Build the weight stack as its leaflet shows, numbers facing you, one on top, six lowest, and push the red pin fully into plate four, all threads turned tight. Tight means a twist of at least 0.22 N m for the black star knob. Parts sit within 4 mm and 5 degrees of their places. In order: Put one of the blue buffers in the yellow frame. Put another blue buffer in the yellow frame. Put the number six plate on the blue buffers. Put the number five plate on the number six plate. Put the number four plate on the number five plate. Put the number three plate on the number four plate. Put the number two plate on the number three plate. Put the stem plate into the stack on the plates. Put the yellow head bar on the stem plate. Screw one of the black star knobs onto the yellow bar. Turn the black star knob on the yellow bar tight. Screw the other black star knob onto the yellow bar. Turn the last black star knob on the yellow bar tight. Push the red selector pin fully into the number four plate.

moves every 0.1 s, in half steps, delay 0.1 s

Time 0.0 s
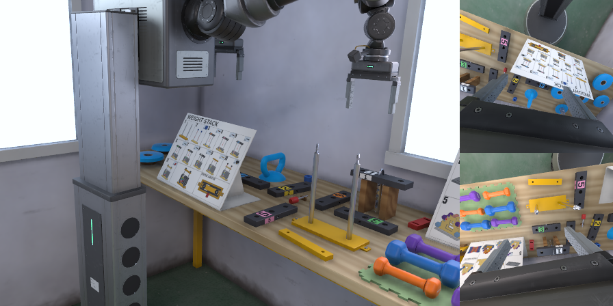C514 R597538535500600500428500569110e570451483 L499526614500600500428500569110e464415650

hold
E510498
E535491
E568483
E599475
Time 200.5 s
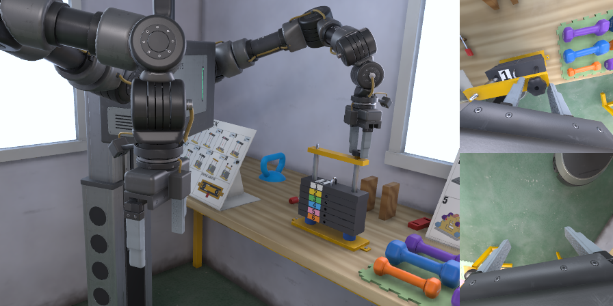C514 R475574399500600500537500593110e417488404 L592568532500600500533500406047e569483588

L500500502500424500460e498494500
L498500500500466500460
L500498500500506500460
L498500500500540500490
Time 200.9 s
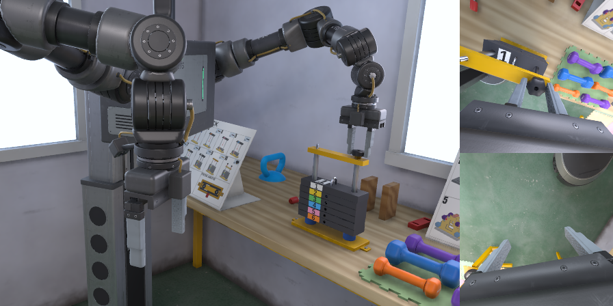C514 R475573399500600500537500593110e417488404 L592568532500600500575500434037e569482587

L498498500500562500490
L498498500500578500490e488478495
L498498500500590500500
L498498500500596500500
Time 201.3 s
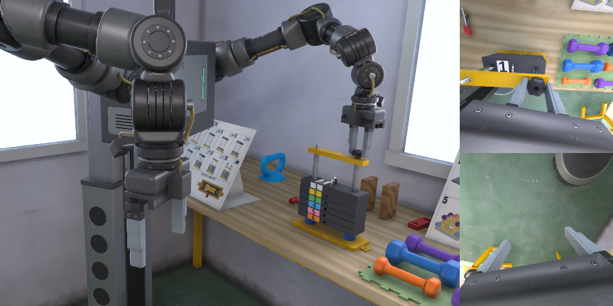C514 R475574399500600500537500593110e417488404 L592568532500600500544500410036e567479587

L498498500500598500500
L498498500500598500500e494488496
L498498502500596500500e500498500
L498498502502596500500e502502500
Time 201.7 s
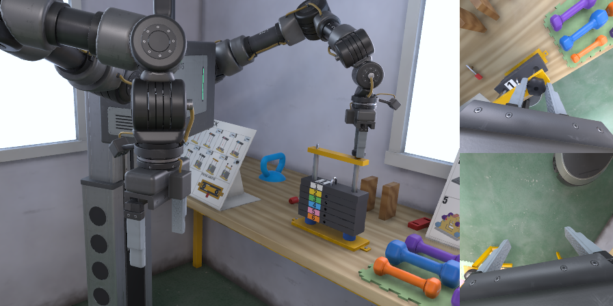C514 R475573399500600500537500593110e417488404 L592569532500600500477500403036e565476586

L498498502502594500500
L498498502502584500500e500502498
L498498502502570500500
L498498502502556500500
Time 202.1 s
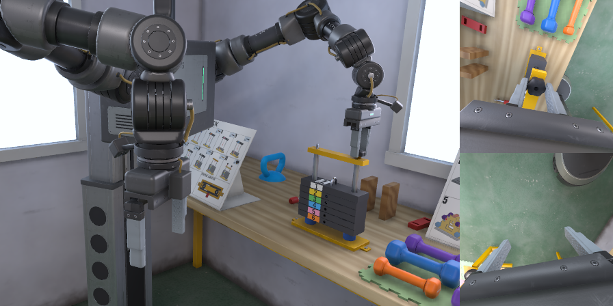C514 R475574399500600500537500593110e417488404 L592569532500600499422500438036e566476586

L498498502500546500500e500500500
L498498502500540500500
L498498502502538500500
L498498504500538498500
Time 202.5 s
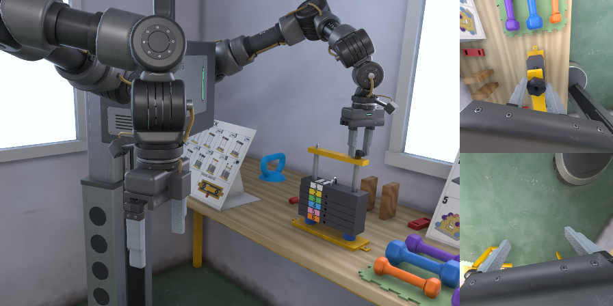C514 R475574399500600500537500593110e417488404 L592569532500600499405500469036e565476586

L498498504500538498500e502502502
L498498504502538500500
L498498504502538500500e502504498
L500498504502538500500
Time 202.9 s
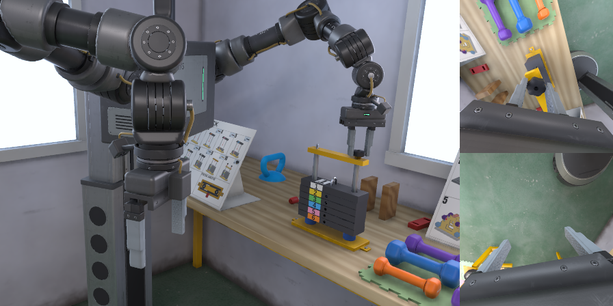C514 R475574398500600500537500593110e417488404 L592569532500600499400500497036e565476586

L500498504502538500500
L500498504500538498500
L500498504500536498500e502502502
L500498504500538498500
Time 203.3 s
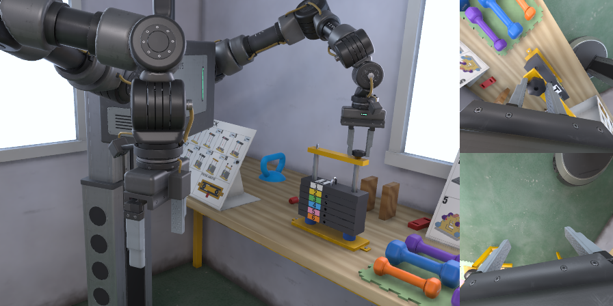C514 R475574398500600500537500593110e417488404 L592569532500600499403500524036e565475585

L500498504500538498500
L500500502500494500500
hold
hold
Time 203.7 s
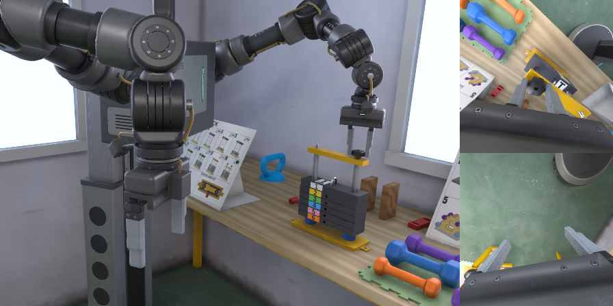C514 R475574399500600500537500593110e417488404 L592569532500600499408500540036e565476586

hold
hold
L498498502500512500500
L498498502500526500500
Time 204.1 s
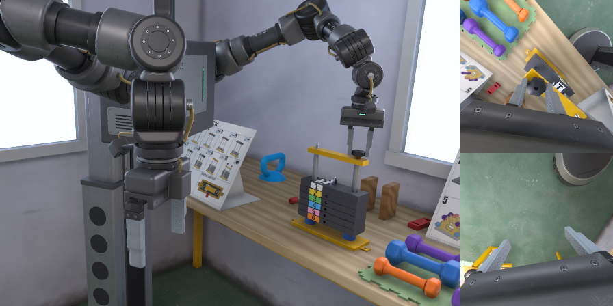C514 R475574399500600500537500593110e417488404 L592569532500600499407500536036e566476586

L498498502500534500500e502504502
L498498502500534500500
L498498500500528500500
L498500500500522500500
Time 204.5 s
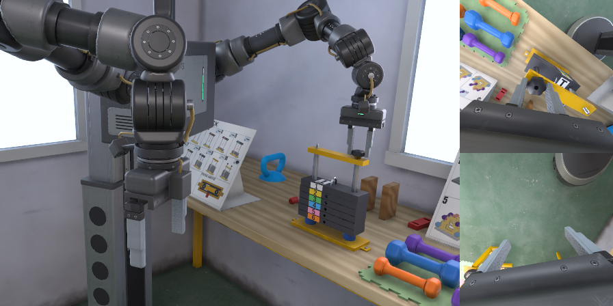C514 R475573399500600500537500593110e417488404 L592569532500600499416500554036e566476586

L498500500500514500500
hold
hold
hold
hold
